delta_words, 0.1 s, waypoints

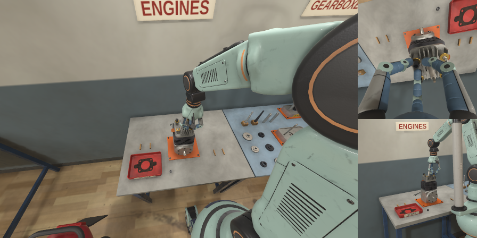R 59 476 357, 0 100 0, -83 0 55, 22, tips 0 -19 146, 17 10 147, -17 10 147. Base. Head -8 50. Camera 744, 0 77 64, 100 0 0

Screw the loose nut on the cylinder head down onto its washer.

R left 15 near 5 open 1t500501500i500500499m500500500 B500500500 E501497
